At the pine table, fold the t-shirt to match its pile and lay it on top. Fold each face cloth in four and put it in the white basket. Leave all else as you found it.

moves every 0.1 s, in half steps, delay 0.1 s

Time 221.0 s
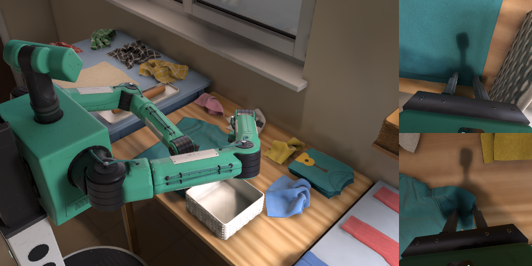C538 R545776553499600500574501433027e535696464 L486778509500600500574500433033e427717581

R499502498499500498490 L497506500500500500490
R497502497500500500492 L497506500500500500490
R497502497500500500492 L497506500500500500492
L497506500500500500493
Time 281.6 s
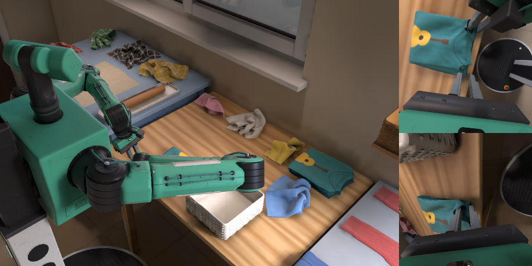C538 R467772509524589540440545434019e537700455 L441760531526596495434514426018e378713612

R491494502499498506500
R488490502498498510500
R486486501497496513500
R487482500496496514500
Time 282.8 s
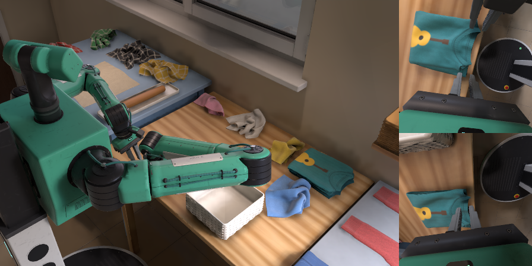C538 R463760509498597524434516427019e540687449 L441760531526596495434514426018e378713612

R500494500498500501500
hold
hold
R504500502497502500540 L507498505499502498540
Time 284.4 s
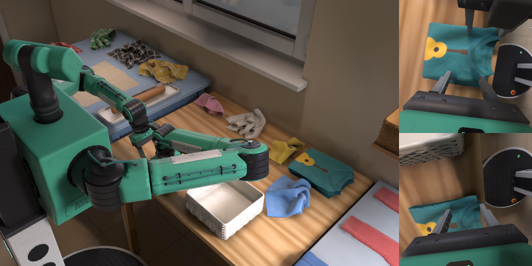C538 R472767514500600503428502431069e539687453 L456765541530594483428510431068e371714613

R503516500496500498500e498504510 L509524505497500497500
R500508500e499502506 L504512502
R497502500500500500500
hold
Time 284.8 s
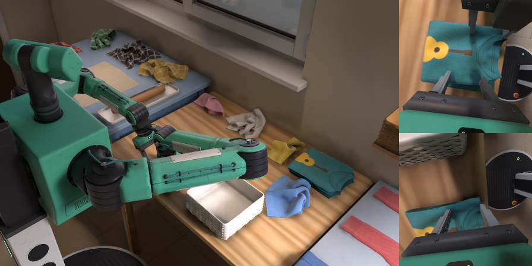C538 R473770515501600500428501431069e538688456 L458770542531593482429510431068e370717612

hold
hold
R499510498
R499522498
R499528498
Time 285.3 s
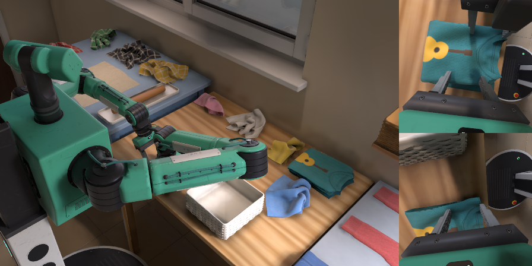C538 R473771515500600500428500431069e538688456 L458770542531593482429511431068e370717612

R499526498
R499516496
hold
R500506497498500501497
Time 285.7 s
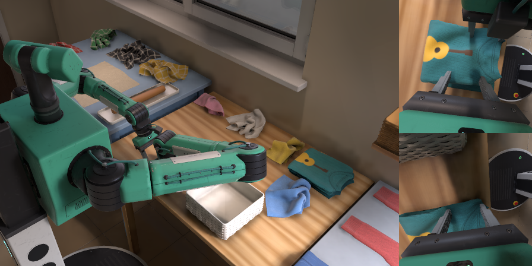C538 R473775515500600501428501431069e538691456 L458770542531593482429511431068e370717612

R499504498498500501509
hold
hold
hold
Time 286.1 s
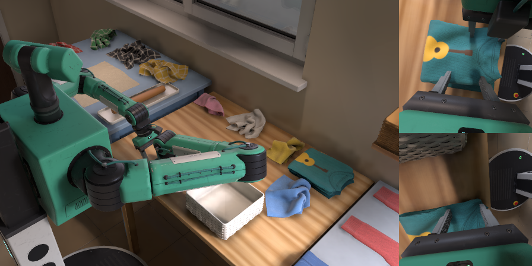C538 R473776515500600501428501431068e538691456 L458770542531593482429511431068e370717612

hold
L500502497
L500508497
L497514497
L495518497
L495514497
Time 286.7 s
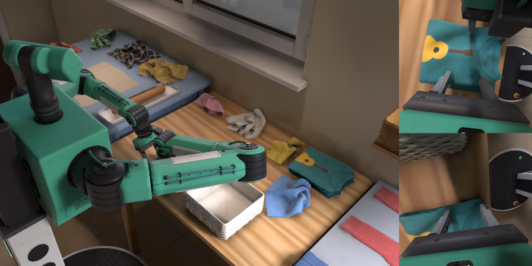C538 R473776515500600501428501431068e538691456 L458771542531593482429511431068e370718612

L495510494
L491506492
L486504489
L481502490
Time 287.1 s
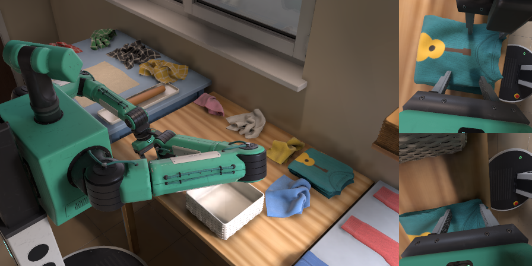C538 R473776515500600501428501431068e538691456 L457774541531593482429511431068e370720611

L480500488
L481500487
L483502488498500501500
L484502490
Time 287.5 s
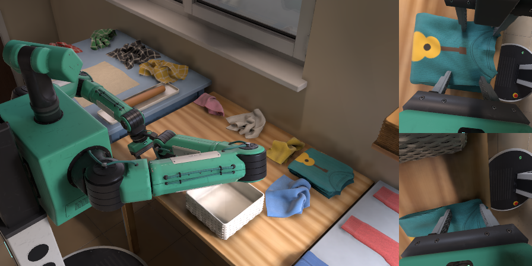C538 R473776515500600501428501431068e538691456 L453774539531593482429511431068e368721611

L484500490498500501500
L485500491
L489500493
L493500495
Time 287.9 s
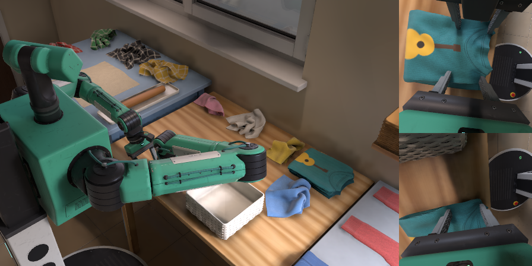C538 R473776515500600501428501431068e538691456 L450775537530593481429509431068e366721611

L497500497500500503500
hold
L502498499500500500500
hold
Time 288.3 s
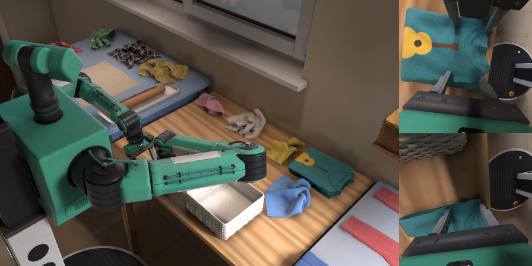C538 R473776515500600501428501431068e538691456 L449775537529594481428508431068e366722611

hold
L499500498
L499502498498500501500
R500506497502500499500 L503512497494500505500
R500506497503500497500 L505516496493500508500
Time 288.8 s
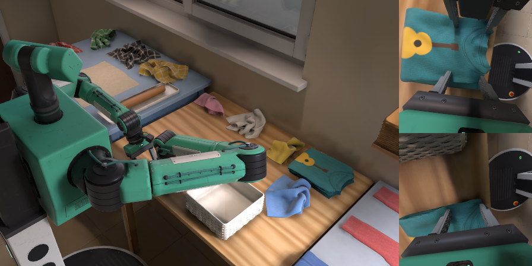C538 R473776515500600501428501431068e538691456 L449775537529594480428508431068e366722611

hold
L500508497497500503500
hold
hold
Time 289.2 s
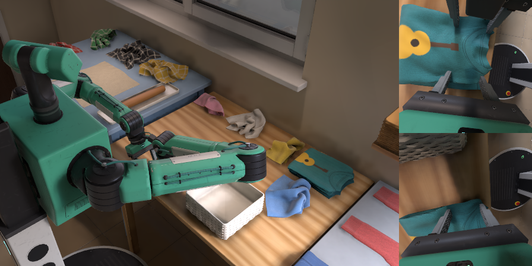C538 R473776515502600502428503431068e538691456 L450776536527594477428503430068e367722611

R499506498500500500490 L500508497500500500490
R499504498500500500490 L500508497500500500490
R500504497497500500490 L499508496500500503490
R500506497497500500490 L497508497498500504490
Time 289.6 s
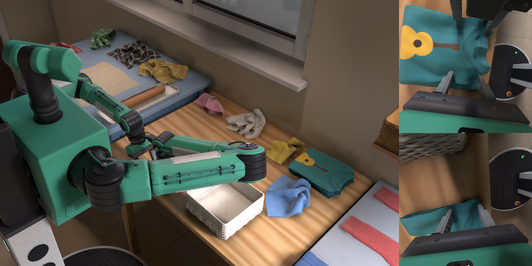C538 R473776515502600502428503431053e538691456 L450776536527594478428505430050e367722611

R500506497500500500490 L497508497497500503490
R500504497500500500490 L497508497498500501490
R500504497500500500490 L497508497500500503490
R499506498500500500490 L497508497500500503490
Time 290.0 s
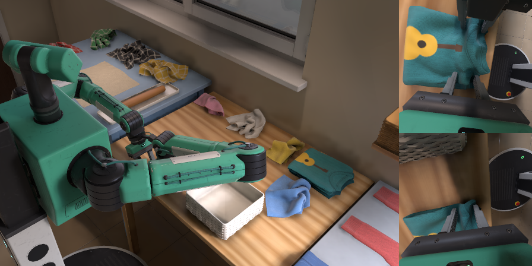C538 R473776515502600502428503431034e538691456 L450776536527594478428504430040e367722611

R499506498500500500490 L497508497500500503490
R499506496498500501490 L496508495498500501490e503496500
R499506496498500501490 L496508495498500501490e503496500
R500506497500500500490 L496508498498500504490e500502500
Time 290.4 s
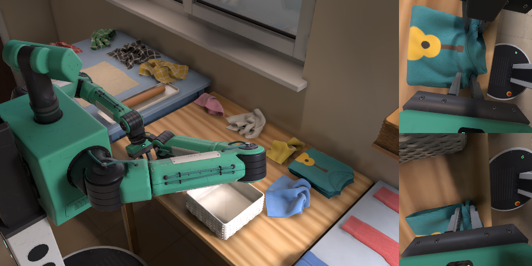C538 R473776515502600502428503431018e538691456 L450776536528594478428505430022e367722611

R500506497500500500491 L496508498498500504490e500504497
R499506496498500501492 L497508497500500503492
R499506496497500500493 L497508497501500502493
R500506497499500498494 L496508498500500503494
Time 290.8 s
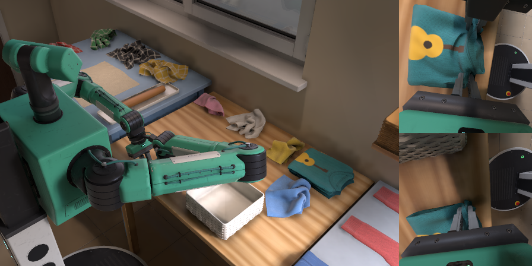C538 R473776515501600502428502431012e538691456 L450776536527594478428504431012e367721611

R500506497500500500494 L496508498498500501494
R500506497498500501494 L497508497498500501494
hold
hold
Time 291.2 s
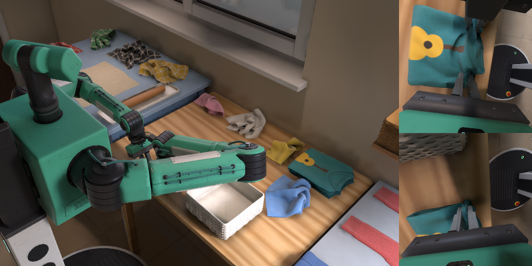C538 R473776515502600502428502431012e538691456 L450776536527593477428504431011e367721611

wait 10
R500500497 L499504498
R500494500 L500498500
R501484502 L504488505
R504474505 L508478507501500502500
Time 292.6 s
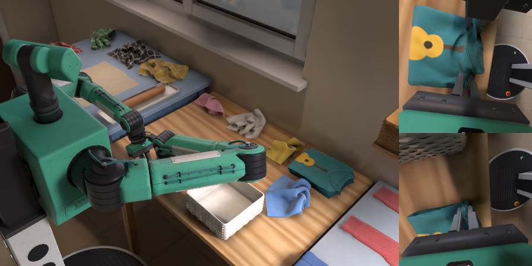C538 R473775515501600502428502431012e538691456 L450776536527594477428503431011e367721611

R505468506 L510470510
R508464509 L512466508
R510460512 L513462513498500501500
R514456514 L517458517
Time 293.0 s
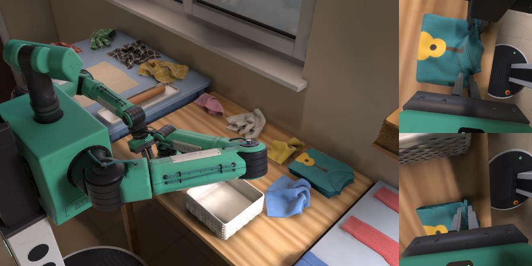C538 R474769517501600501428502431012e538687456 L453771538526594477428503431011e369718612

R518452519 L519456520498500501500
R522450524e499464498 L522456521
R526450525498502501500 L523454522498500501500
R526448525 L524452527
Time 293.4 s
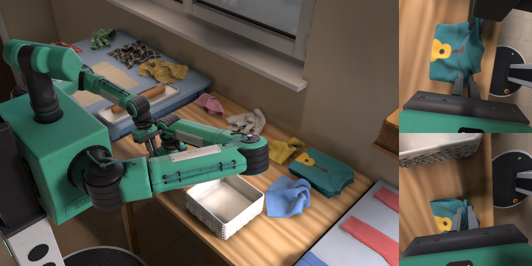C538 R478759521501600501428502431012e538681455 L457762543525594476428502431011e371713613

R527446527 L526450525498500501500
R528446529 L526448525
R528446529500498500500 L526448525498498501500
R528446529 L526448525
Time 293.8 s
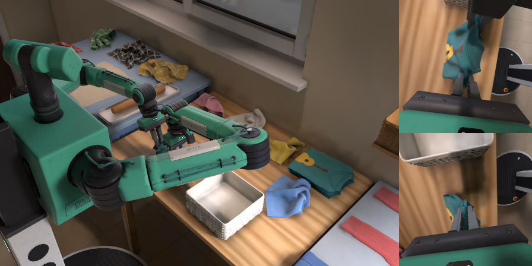C538 R484748526500600500428501431012e538675454 L462751549524594476428501430011e373707615

R530446527500498500500 L529446526500498500500e520466502
R530444527500496500500 L530444527500496500500
R531442529 L533442528
R532444530500496500500 L530442527500496500500
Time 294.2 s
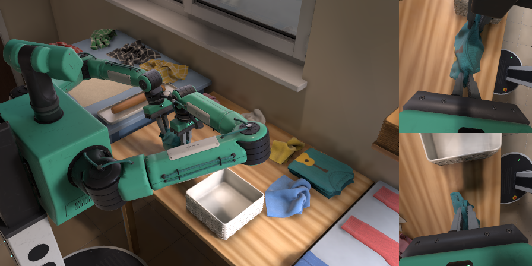C538 R490737532500600500429500429012e537670454 L469740555525594476430500429011e376700615

R534448532500496500500 L527446524500496500500
R534452529502494499500e492478512 L525452521500494500500
R534458529502488499500 L524456517500488500500
R535460528502482499500 L524460514500480500500
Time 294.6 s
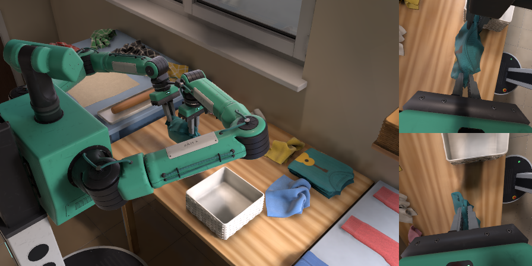C538 R497726539500600500431500427012e536665455 L475729560525594476432500427011e380695615

R536464525500478500500 L525464508500478500500
R536466525500476500500 L526464507502476499500
R536470525500476500500 L524468504502476499500
R536472525502478499500 L521472501500476500500
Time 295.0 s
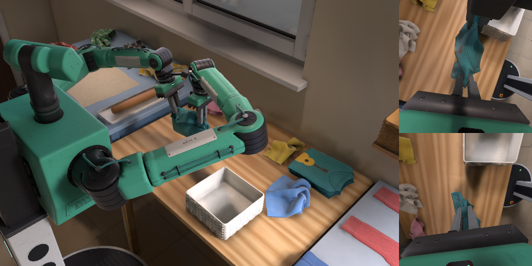C538 R505718545500600500443500418012e535663457 L480722563528594480443500418011e384691614

R531478519500482497500 L517478499500480500500
R523486512500486497500 L512486498500486500500
R512492506 L506492498
R503496500500496500500
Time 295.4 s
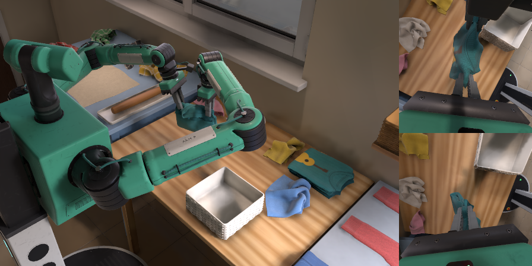C538 R512714549500600500454500411012e534663459 L484717563531594484455500410011e388688613

hold
L497498497500498500500
hold
L499498498
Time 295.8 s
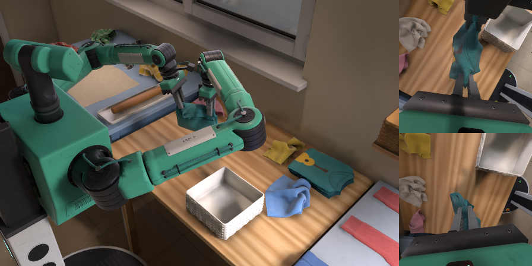C538 R512714550500600500456500410012e534663459 L485717563531594485456500410011e388687613

hold
hold
B503495500
B507486500
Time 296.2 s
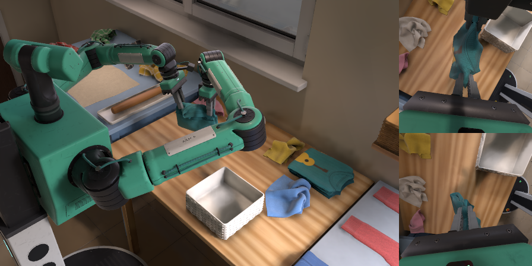C538 R512714550500600500456500410012e534663459 L485717563531594485456500410011e388687613

B513475500
B518466500
B523457500
B527451500
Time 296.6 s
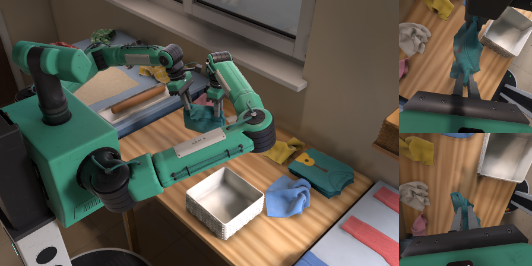C538 R522713546501600500456500410012e544663456 L494717560531594485456500410011e398687610

B530445500
B531441500
B532439501
B532440500
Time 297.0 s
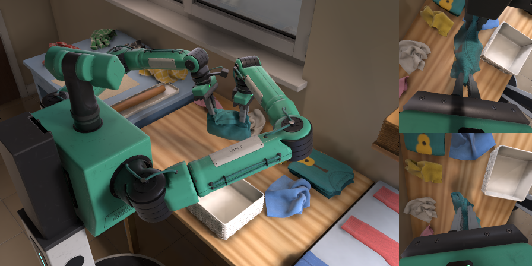C538 R546714539500600500456500410012e568663448 L519717552531594485456500410011e422687602

B532441500
B529446500
B526451500
B522458500
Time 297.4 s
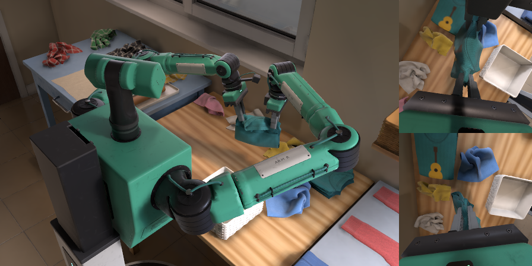C538 R573714530500600500456500410012e594663440 L545717543531594485457500410011e448687593

B518466500
B513476500
B508487500
hold
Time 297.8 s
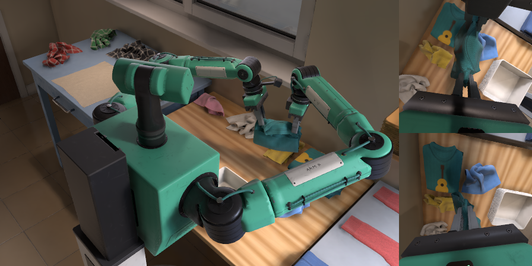C538 R589714524500600500456500410012e610663434 L561717538531594485457500410011e464687588

hold
hold
hold
hold
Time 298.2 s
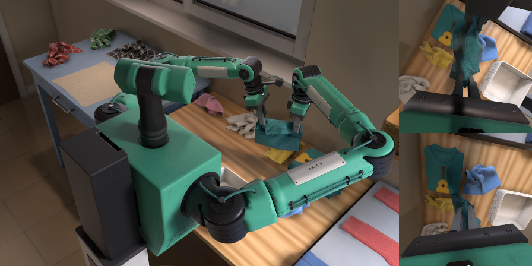C538 R589713525501600500456500410012e611662434 L561717538531594485457500410011e465687588

hold
hold
hold
R503498503500496500500 L499498498500496500500
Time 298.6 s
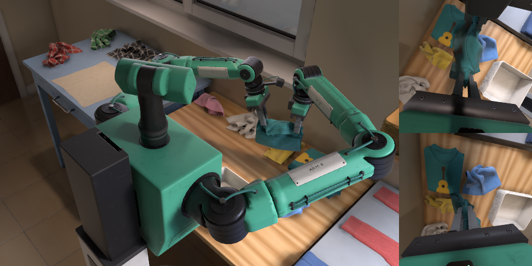C538 R590714524500600500456500410012e611663434 L562717538531594485457500410011e465687588

R506498508500490500500 L504498499500490500500
R511498514502484499500 L507498499500484500500
R514498520502480499500 L507498499499480498500
R515500521502480499500 L507498499500480497500
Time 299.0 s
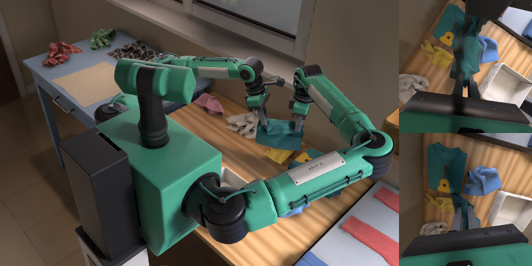C538 R591714526500600500461500408012e611663436 L563717538532594486462499407011e466687587

R515500521502478499500 L510500500500480497500
R518498522503478497500 L513500500499478498500
R518498522503478497500 L513500500500478500500
R516500520502478499500 L513498500500478500500
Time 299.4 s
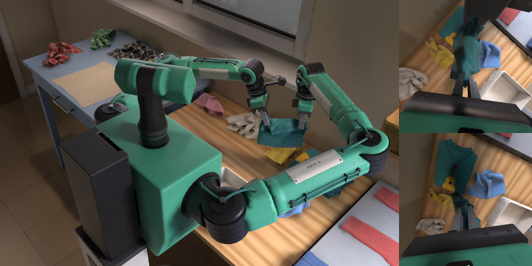C538 R595714531501600501476501403012e610664439 L565717538535593491476499403011e467687587

R515500521500478497500 L513498500499478498500
R515500521500480497500 L513500500499478498500
R515500521503480497500 L514500501500480497500
R515500521503478497500 L516500500502480499500
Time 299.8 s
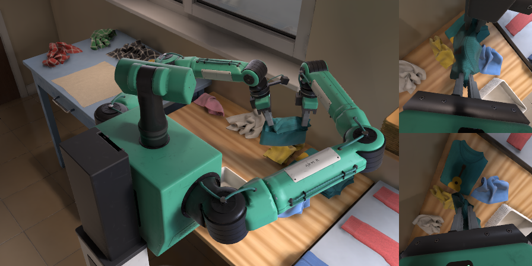C538 R599714536502600502491502400011e608665443 L568717539536593496491499400011e470686586

R515498521502478499500 L516498500500478500500
R515498521502478499500 L516498500499478498500
R516500520502478499500 L517498502500478497500
R515500521502478499500 L517500499500478497500
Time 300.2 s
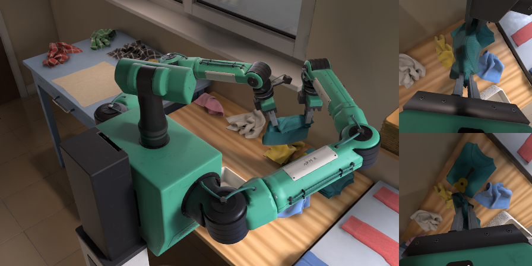C538 R602714541502600503506503400011e607666446 L572718539537593501506498400011e473686584

R515500521503480497500 L517500499499480498500
R516500523503480497500 L517502502499480498500
R515502521503478497500 L518502503500478497500
R515504521503478497500 L520504502500478497500e520494489
